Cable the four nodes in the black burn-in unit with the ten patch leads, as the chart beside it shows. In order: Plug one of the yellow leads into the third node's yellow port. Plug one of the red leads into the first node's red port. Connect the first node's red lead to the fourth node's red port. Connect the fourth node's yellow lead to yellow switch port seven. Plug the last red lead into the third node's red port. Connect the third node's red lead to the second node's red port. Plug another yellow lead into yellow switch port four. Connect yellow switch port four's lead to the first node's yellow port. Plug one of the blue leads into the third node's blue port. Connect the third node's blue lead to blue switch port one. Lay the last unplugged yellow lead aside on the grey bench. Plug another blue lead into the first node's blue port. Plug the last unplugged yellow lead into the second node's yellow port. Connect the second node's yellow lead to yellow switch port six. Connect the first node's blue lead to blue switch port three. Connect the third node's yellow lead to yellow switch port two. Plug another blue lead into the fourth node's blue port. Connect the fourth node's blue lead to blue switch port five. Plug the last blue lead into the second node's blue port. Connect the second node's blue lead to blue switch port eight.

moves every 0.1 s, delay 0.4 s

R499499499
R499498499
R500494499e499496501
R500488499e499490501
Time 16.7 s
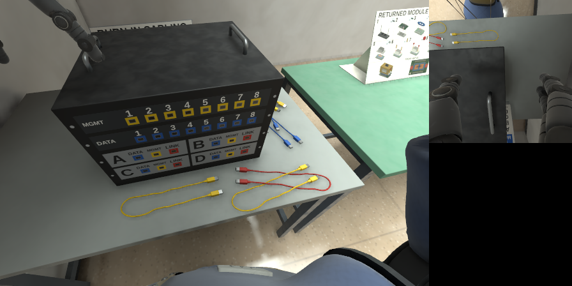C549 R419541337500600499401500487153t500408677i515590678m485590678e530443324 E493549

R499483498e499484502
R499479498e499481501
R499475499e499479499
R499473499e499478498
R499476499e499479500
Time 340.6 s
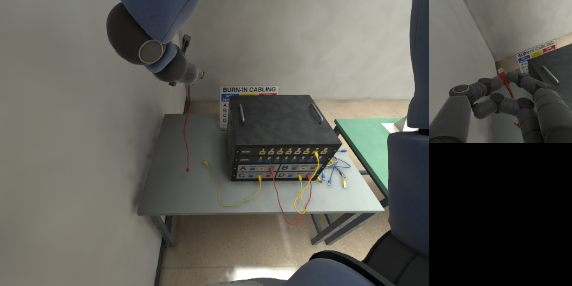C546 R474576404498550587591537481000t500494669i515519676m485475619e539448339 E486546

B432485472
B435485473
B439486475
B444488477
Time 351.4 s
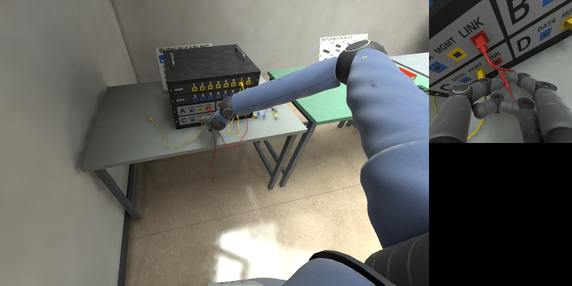C546 R491678454482566573590542485000t500494669i515519676m485475619e601557378 E486546

hold
hold
hold
hold
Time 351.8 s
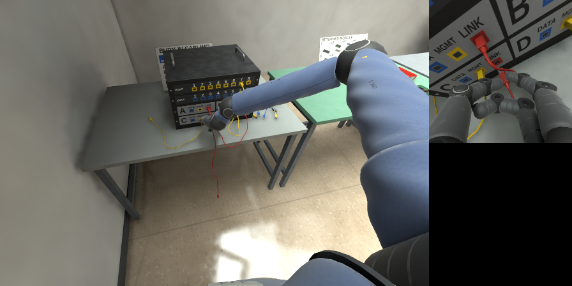C546 R491678454482566573590542485000t500494669i515519676m485475619e601557378 E486546

hold
hold
hold
hold
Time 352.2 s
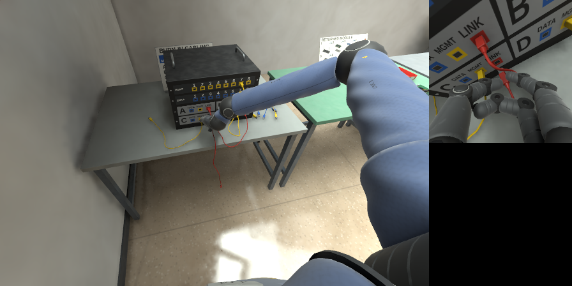C546 R491678454482566573590542485000t500494669i515519676m485475619e601557378 E486546

hold
hold
hold
hold
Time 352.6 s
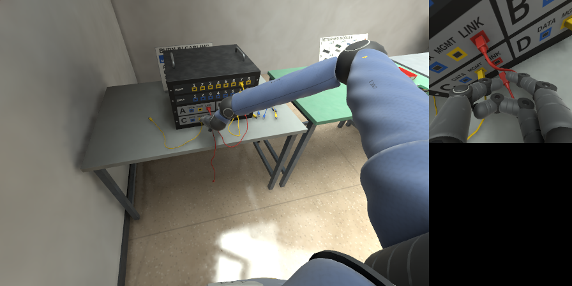C546 R491678454482566573590542485000t500494669i515519676m485475619e601557378 E486546

hold
hold
hold
hold
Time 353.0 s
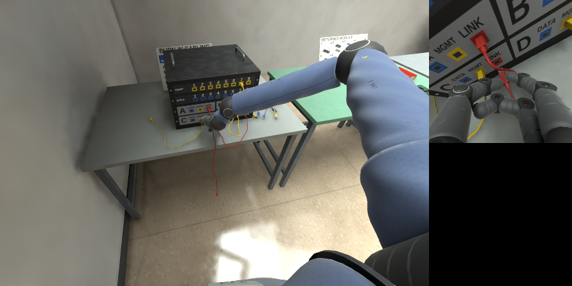C546 R491678454482566573590542485000t500494669i515519676m485475619e601557378 E486546

hold
hold
hold
R499497503497500500500
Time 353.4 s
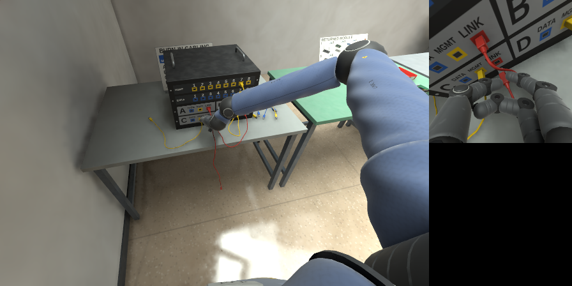C546 R491678454482566573590542485000t500494669i515519676m485475619e601557378 E486546

R498496507495500500500
R497496509494499501500
R497497508494499501500
R499497504
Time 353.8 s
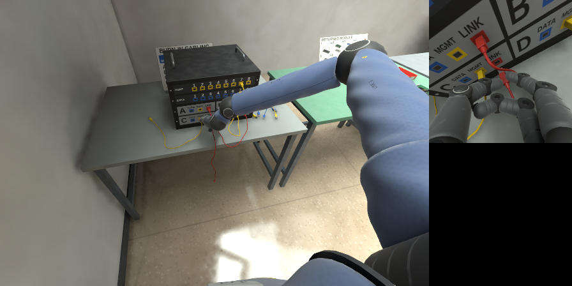C546 R491678454482566573590541485000t500494669i515519676m485475619e601557378 E486546

R499497501498500500500
hold
hold
hold
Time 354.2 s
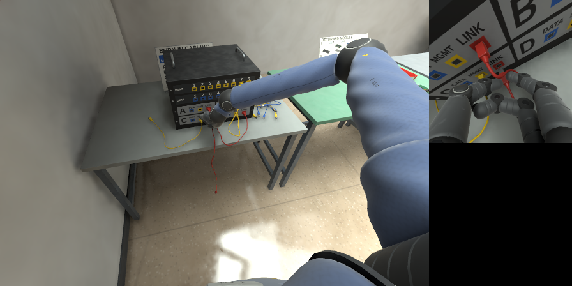C546 R490677458480572567589541482000t500494669i515519676m485475619e601556378 E486546

hold
hold
hold
hold
